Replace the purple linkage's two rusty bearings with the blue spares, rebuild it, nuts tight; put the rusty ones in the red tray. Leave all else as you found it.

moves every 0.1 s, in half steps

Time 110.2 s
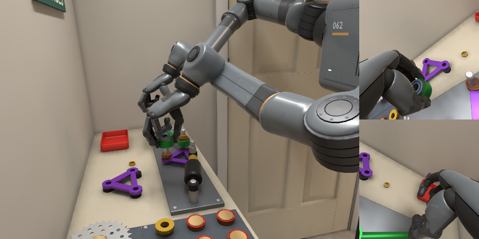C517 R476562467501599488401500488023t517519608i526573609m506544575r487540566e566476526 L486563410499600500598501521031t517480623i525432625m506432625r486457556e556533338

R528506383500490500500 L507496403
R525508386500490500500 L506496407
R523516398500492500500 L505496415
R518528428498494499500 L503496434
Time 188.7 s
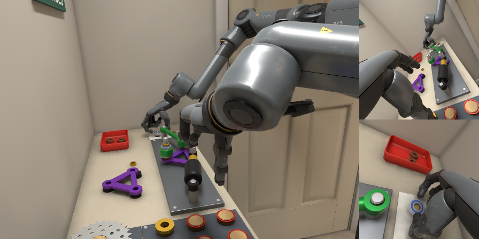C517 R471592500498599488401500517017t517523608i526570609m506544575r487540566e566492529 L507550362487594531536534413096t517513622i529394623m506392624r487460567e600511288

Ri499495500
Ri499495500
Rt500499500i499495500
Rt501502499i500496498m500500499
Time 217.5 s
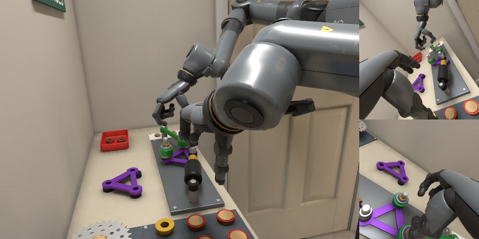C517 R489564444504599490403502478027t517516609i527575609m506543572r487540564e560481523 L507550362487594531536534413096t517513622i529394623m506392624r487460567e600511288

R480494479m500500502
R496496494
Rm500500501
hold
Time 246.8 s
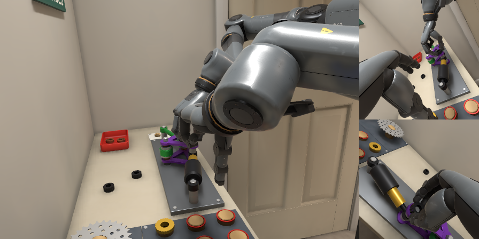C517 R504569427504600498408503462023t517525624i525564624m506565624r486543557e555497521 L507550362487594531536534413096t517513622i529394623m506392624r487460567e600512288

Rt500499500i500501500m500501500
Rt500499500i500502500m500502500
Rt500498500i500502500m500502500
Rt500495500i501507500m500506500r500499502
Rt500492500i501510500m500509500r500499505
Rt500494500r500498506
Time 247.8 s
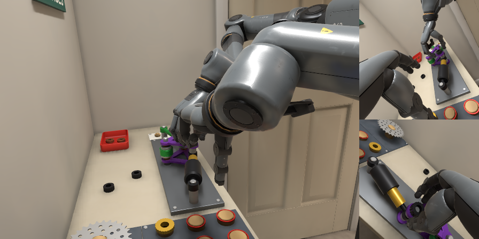C517 R504569427504600498408503462042t517517624i526576624m506576624r487540566e555497521 L507550362487594531536534413096t517513622i529394623m506392624r487460567e600512288

R499502502501500503500
R495504503503502503500t500501500
R488504498503502505500
R480500491501500504500
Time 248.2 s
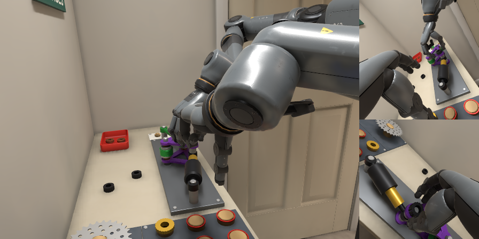C517 R502570427501600500407501463042t517517624i526576624m506576624r487540566e554498520 L507550362487594531536534413096t517513622i529394623m506392624r487460567e600512288

R484500480
R485500468501500503500
R478500470
R466500480t502510499
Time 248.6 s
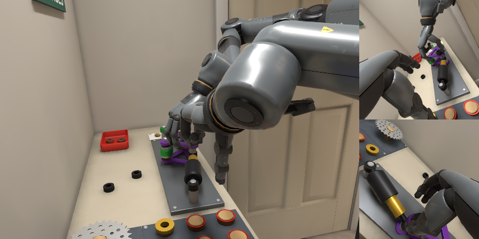C517 R500570422500600500407500462051t517508624i526576624m506576624r487540566e550500516 L507550362487594531536534413096t517513622i529394623m506392624r487460567e600512288

R461500502t500513499
R465500524t497514499
R478500541t495510499
R494502549t492504499 L500498506
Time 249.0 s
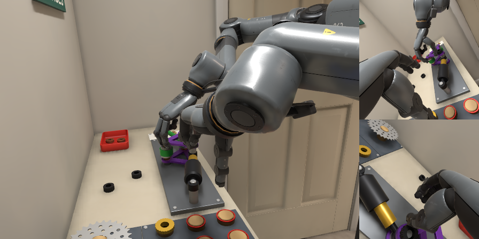C517 R493569423500600500407500463033t521526623i526576624m506576624r487540566e549500516 L507550361487594531536534413096t517513622i529394623m506392624r487460567e600512288

R516504539t493497500
R531502521t495494501 L501498503
R534498494t498493501e506494506
R527500475t500494501 L501502496
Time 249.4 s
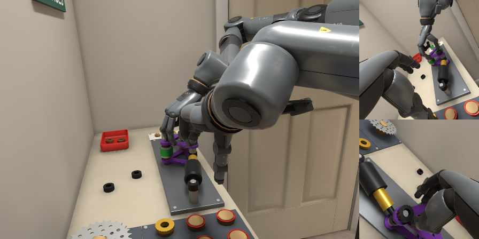C517 R498570429500600500407500463036t512523623i526576624m506576624r487540566e554498520 L507550362487594531536534413096t517513622i529394623m506392624r487460567e599512288

R516500463t503494501
R504500455t507497501 L501500496
R486498460t510503501
R471500473t510510500
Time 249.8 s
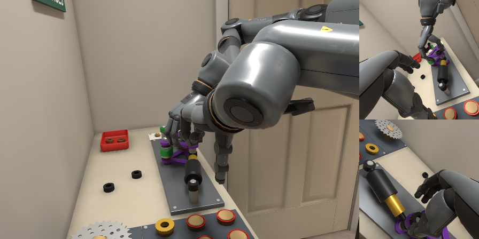C517 R500570422500600500407500462054t514506624i526576624m506576624r487540566e550500516 L508550362487594531536534413096t517513622i529394623m506392624r487460567e600512288

R461500498t506514500 L497502497
R463500523t502515499
R475500542t497512499 L498500506
R492500548t495506499
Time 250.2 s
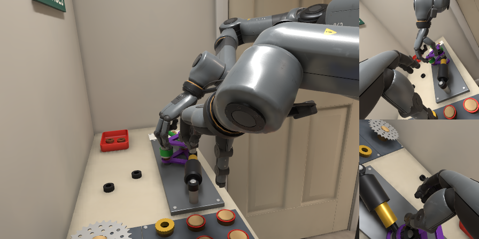C517 R493570423500600500407500463034t525525623i526576624m506576624r487540566e549500516 L507550361487594531536534413096t517513622i529394623m506392624r487460567e600512287

R516502539t493498500 L500498506
R530504523t493493501 L501498504
R536504499t494488502e508496509
R535504478t497485502e494500494
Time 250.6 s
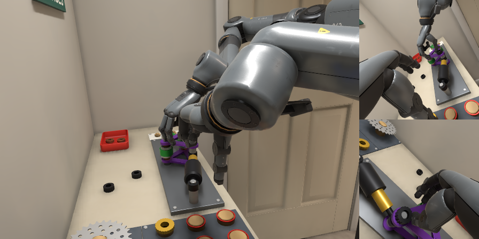C517 R497570429500600500407500463031t514528622i526576624m506576624r487540566e554498520 L507550362487594531536534413096t517513622i529394623m506392624r487460567e599512288

R521502461t501486502 L502500494
R507502454t506490502
R486500460t509499501 L502502494
R468498475t509506501
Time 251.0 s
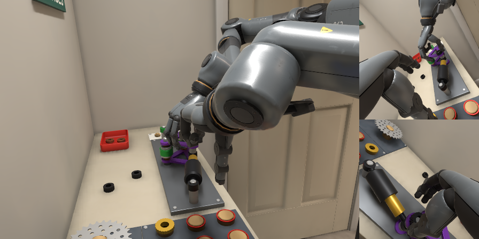C517 R499570422500600500407500462055t514504624i526576624m506576624r487540566e550500516 L507550362487594531536534413096t517513622i529394623m506392624r487460567e600512288

R462500500t506512500
R465500522t502515500
R476500541t497515499 L496500505
R490500549t492511499
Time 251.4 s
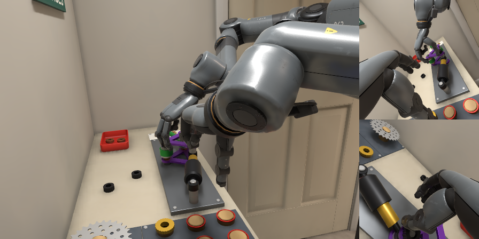C517 R494570422500600500407500462038t528521623i526576624m506576624r487540566e549500515 L507550361487594532536534413096t517513622i529394623m506392624r487460567e600512288

R510502546t489502500
R530506529t491494501 L502498507
R537506504t493489502
R535504478t497486502
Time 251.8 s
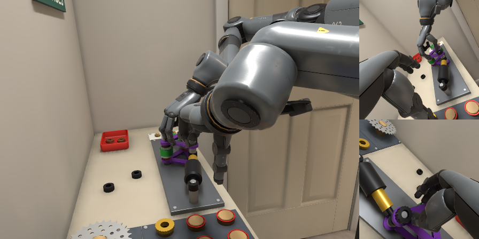C517 R497570429500600500407500463032t514527622i526576624m506576624r487540566e554499520 L507550363487594531536534413096t517513622i529394623m506392624r487460567e599512288

R520502458t500487501e479508480 L502500494
R505500453t505491501
R485498461t509499501 L500502494
R470498475498500499500t509506501
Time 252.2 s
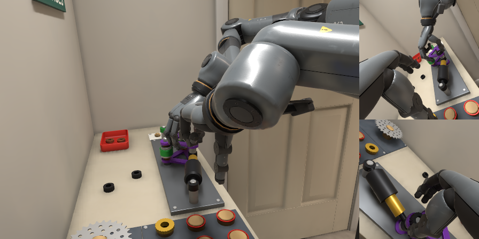C517 R500570422500600500407500462055t513504623i526576624m506576624r487540566e550501516 L507550362487594531536534413096t517513622i529394623m506392624r487460567e600512288

R463498498t506512500
R463500522t502516500
R473500542t498516499 L497500503
R489502551t495513499
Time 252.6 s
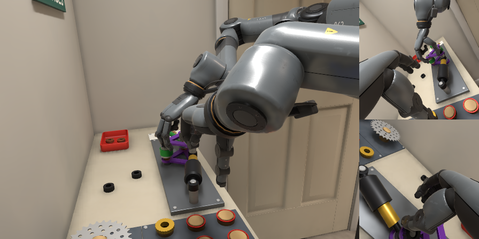C517 R494570422501600499407500462039t528520623i526576624m506576624r487540566e549500516 L507550360487594532536534413096t517513622i529394623m506392624r487460567e600512288

R508504547t491504500 L499498508
R528504530t491495501 L501498511
R536506506t489488502
R535506482t491483503
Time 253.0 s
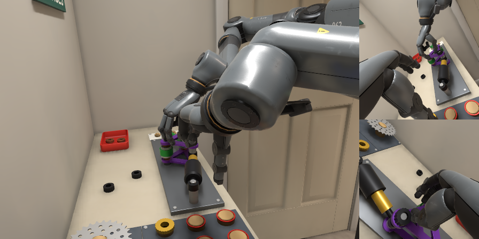C517 R496569429500600499407499463023t517536620i526576624m506576624r487540566e554499520 L507550363487594531536534413096t517513622i529394623m506392624r487460567e599512288

R527506465t495477504e482510484 L502500494
R517506455t499472504e473510474 L504498493
R505506460t503471504e475510475
R496506467t509471503
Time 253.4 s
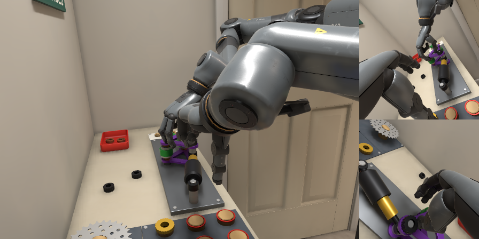C517 R496569424499600500407500462033t501526620i526576624m506576624r487540566e550500516 L506550362487594531536534413096t517513622i529394623m506392624r487460567e599512288

R490508484t515474503 L506500494
R489508501t519479502
R497508503t521484502 L503498497
Rt521488501
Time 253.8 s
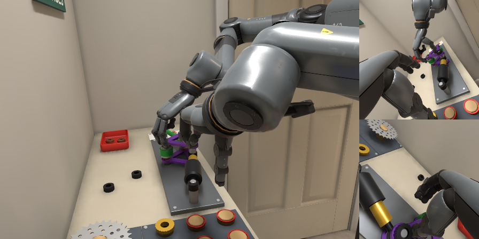C517 R492569424500600501408500461048t507511622i526576624m506576624r487540566e549499515 L507550362487594531536534413096t517513622i529394623m506392624r487460567e600512288

R510508495t522491501 L500498500
R513508492t521493501 L500498500
Rt519495501
Rt517497501
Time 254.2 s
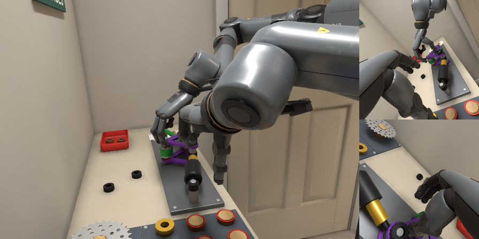C517 R491569425500600501408500461049t513511623i526576624m506576624r487540566e550499516 L507550362487594531536534413096t517513622i529394623m506392624r487460567e600512288

Rt517498501
R516510489t517499500
R516510503t517499500
R518510515t516499500
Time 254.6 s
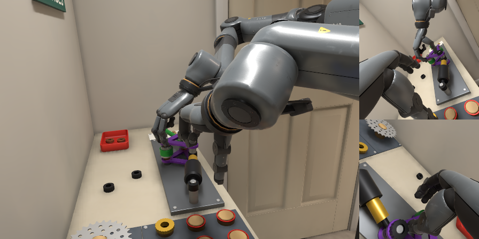C517 R492569426500600501408500461044t517515623i526576624m506576624r487540566e551499517 L507550362487594531536534413096t517513622i529394623m506392624r487460567e600512288

R529510514t513498500
R540508507t510495501
R547508490t507490501
R552506475t506483502
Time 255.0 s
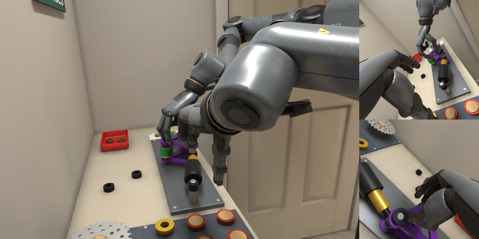C517 R495570430499600500407500462027t521532621i526576624m506576624r487540566e554498520 L506550362487594531536534413096t517513622i529394623m506392624r487460567e600512288

R554506476t506476503 L505498497
R553506480t509470503
R548504482t511465503 L510496495
Rt514466502
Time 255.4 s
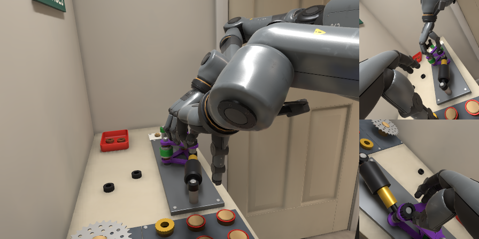C517 R500569429499600501407499463028t514531621i526576624m506576624r487540566e555499521 L506550362487594531536534413096t517513622i529394623m506392624r487460567e600512288

Rt514463501
R529508482t514461501
Rt514461499
Rt500496500m500501501
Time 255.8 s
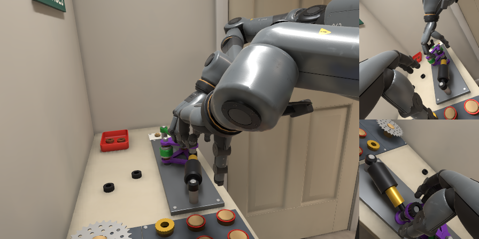C517 R504570427500600500408500462064t527496623i526576624m506576624r487540567e555500521 L507550362487594531536534413096t517513622i529394623m506392624r487460567e600512288

Rt492518501
R494502504t491522501
Rt495515500 L497502503
Rt498507499
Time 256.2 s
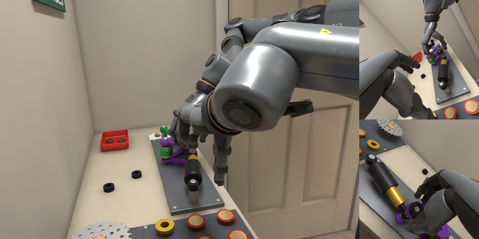C517 R503571427501600500408500462045t518514624i526576624m506577625r487540567e555500521 L507550362487594531536534413096t517513622i529394623m506392624r487460567e600512288

Rt499503500
Rm500499499
R498502499m500498499 L500500500
hold
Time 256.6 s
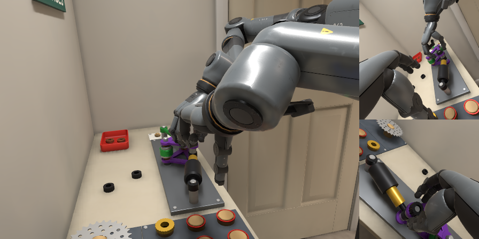C517 R503570427500600500407500462042t517517624i526576624m506577624r487540567e555500521 L507550362487594531536534413096t517513622i529394623m506392624r487460567e600512288

hold
hold
hold
L500500500
hold
hold
Rm500498500
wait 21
Rm500498500
hold
hold
hold
hold
hold
hold
hold
hold
hold
hold
hold
Rm500499499
hold
Rt500502499
Rt500505500i500496500m500499500
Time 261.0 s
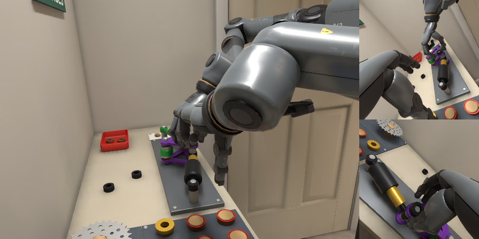C517 R503571427500600500407500462042t517518624i526576624m506576624r487540567e555500521 L507550362487594531536534413096t517513622i529394623m506392624r487460567e600512288

Rt500505500m500500501
Rt500504500i500496500
Rt500504500i500496500
Rt500504500i500496500m500500499
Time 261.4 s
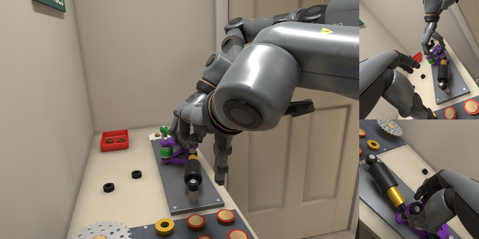C517 R503570427500600500407500462035t517523624i526571624m506577625r487540567e555500521 L507550362487594531536534413096t517513622i529394623m506392624r487460567e600512288

Rt500499500i500496500
Ri500496501
Ri500496500
R500502500i500495500
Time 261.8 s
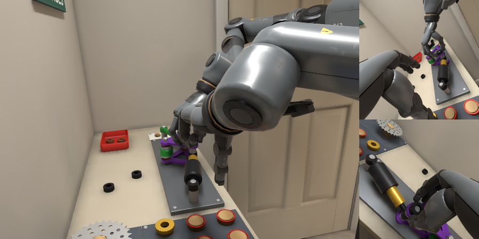C517 R503570427500600500407500462033t517522624i525566625m506577624r487540567e555500521 L507550362487594531536534413096t517513622i529394623m506392624r487460567e600512288

Ri499494500
hold
Rt501510498i500496498m500496499r500500499
Rt501520495i499492496m500491498r500500497
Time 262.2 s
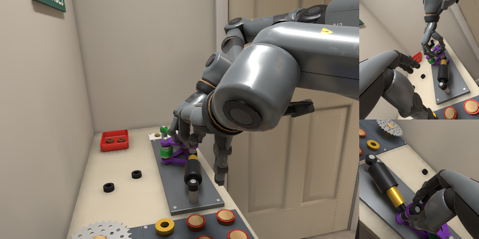C517 R503571427500600500407500462029t517523623i525563625m506576624r487540566e555500521 L507550362487594531536534413096t517513622i529394623m506392624r487460567e600512288

Rt503529491i499486495m500487497
Rt504531489i499484494m500484495r500500497
Rt504531489m500484495r500500497
Rr500500497
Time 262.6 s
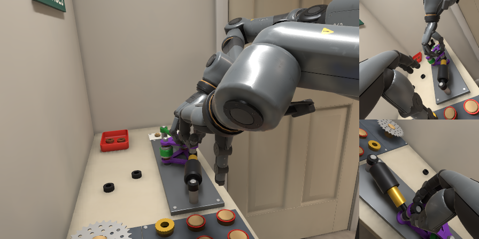C517 R504571426500600499408500462026t515526623i525562624m506575624r487540562e555500521 L507550362487594531536534413096t517513622i529394623m506392624r487460567e600512288

R497498503t505531489r500500497
R497496503r500500497e496490499
hold
Rt506531488r500501498
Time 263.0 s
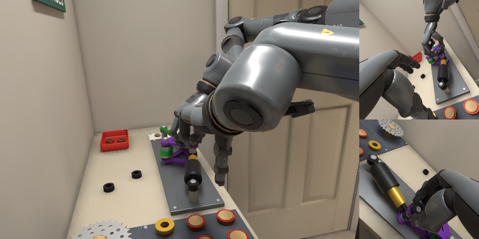C517 R504571426501600499408500462026t515526623i525562624m506575624r487540559e555499521 L507550362487594531536534413096t517513622i529394623m506392624r487460567e600513288

hold
hold
R497496503r500501499
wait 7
Rt507531488m500484494r500501499
hold
hold
hold
R500500500500500500500
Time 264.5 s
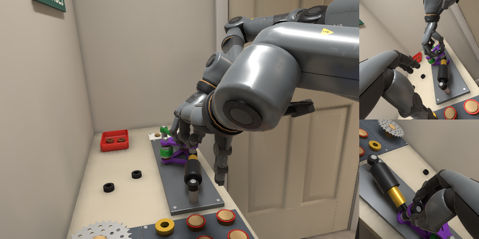C517 R504571426500600499408500461026t516526623i525562624m506575624r486543556e555499521 L507550362487594531536534413096t517513622i529394623m506392624r487460567e600513288

hold
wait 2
R499498502t505520494i499490497m500489497
R497496503502504501500t501505499i500498499m500497499
R497494503t500499500i500501500m500501500
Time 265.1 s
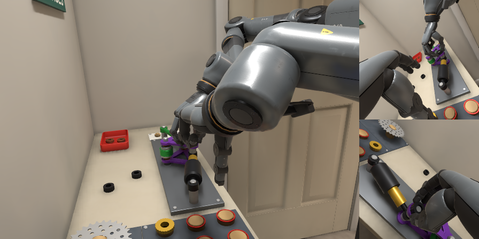C517 R504571426500600499408500461027t516526623i525563624m506575624r486543556e555499521 L507550362487594531536534413096t517513622i529394623m506392624r487460567e600513288

Rt500499500i500501500m500502500
Rt500499500i500502500m500502500
R499498502t500499500i500502500m500503500
Rt500498500i500503500
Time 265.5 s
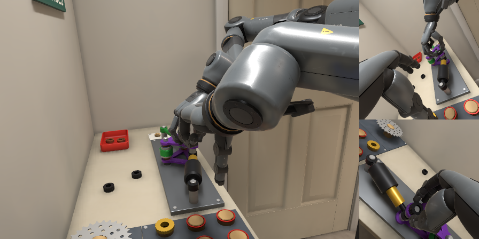C517 R503570427500600500407500462032t516523623i525565625m506577624r486543556e555499521 L507550362487594531536534413096t517513622i529394623m506392624r487460567e600513288

Rm500500499
Ri500501500m500498500
Rt501498500i501505500m500497500r500498504
Rt501499500i501505500m500496501r500499505
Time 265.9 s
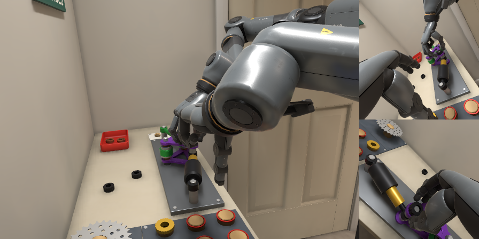C517 R503570427500600500407500462035t516521623i526570625m506576624r487542558e555499521 L507550362487594531536534413096t517513622i529394623m506392624r487460567e600513288

Ri500505500r500499505
Rm500498500r500499506
Rr500499505
Rr500499504
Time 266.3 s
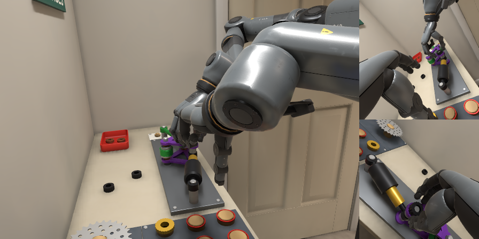C517 R503570427500600500407500462036t517521623i526573625m506573624r487541565e555499521 L507550362487594531536534413096t517513622i529394623m506392624r487460567e600513288

hold
Rr500500501
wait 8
Rt500501500i500499500m500499500
Rt500504500i500495500m500495500
R501500498
Rt500504500i500495500m500495500
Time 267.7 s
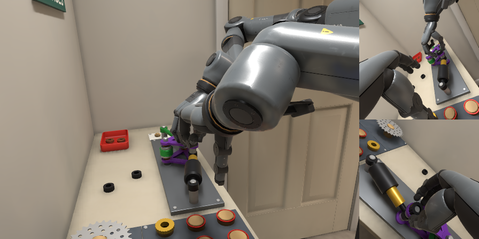C517 R504570427500600500407500462029t516523623i525569625m506569624r487540566e555499521 L507550362487594531536534413096t517513622i529394623m506392624r487460567e600513288

Rt500499500i500495500m500495500
Ri500495500m500495500
Ri500495500m500495500
Ri500495500m500495500
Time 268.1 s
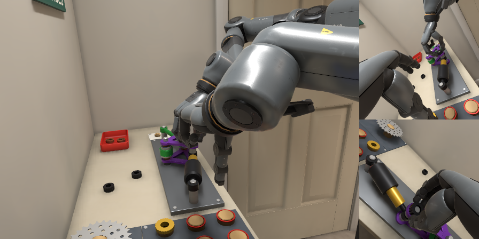C517 R503570427500600500407500462025t516522623i525563625m506563625r487540566e554499521 L507550362487594531536534413096t517513622i529394623m506392624r487460567e600513288

Ri500499500m500495500
Rt501513498i500494498m500495498r500500499
Rt503526493i499488496m500490495r500500497
Rt504535487i499483493m500485491
Rt504533488m500485492r500500497
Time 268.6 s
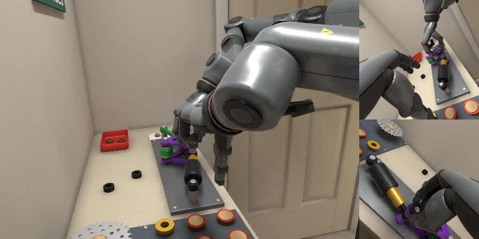C517 R504570427500600500407500462020t516525623i525562625m506562624r487540564e554499521 L507550362487594531536534413096t517513622i529394623m506392624r487460567e600513288

Rt504533488i498481493m500483492r500500497
Rr500500497
Rr500500497
hold
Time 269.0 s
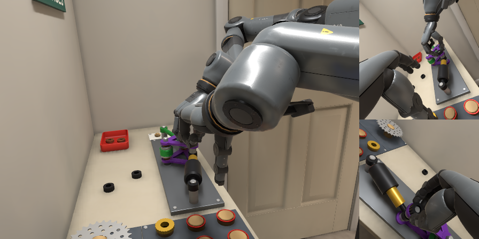C517 R503570427500600500407500462020t516525623i525561625m506561624r487540560e554499521 L507550362487594531536534413096t517513622i529394623m506392624r487460567e600513288

Rt505534487r500501497
hold
R499500502500506500500
R499500502500520500500r500501499
